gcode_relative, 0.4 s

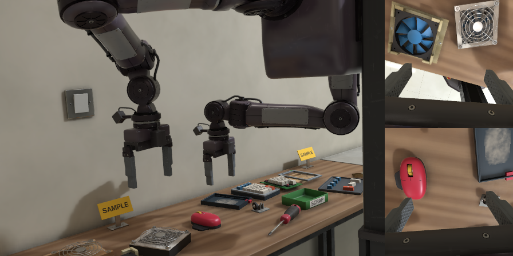R 423 -126 131, 0 0 -100, 0 -100 0, 110. L 376 228 221, 0 0 -100, 0 -100 0, 110. Base. Camera -311 905 459, 62 -77 -13, -78 -62 -7

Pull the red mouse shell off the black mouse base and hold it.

T1 G91 G1 X2.1 Y2.0 Z-0.7 A-0.1 B0.1 C0.0 S110.0
T2 G91 G1 X2.2 Y2.2 Z-1.4 A-0.1 B0.1 C0.0 S110.0
M100 (base) 0.3 0.3 0.0
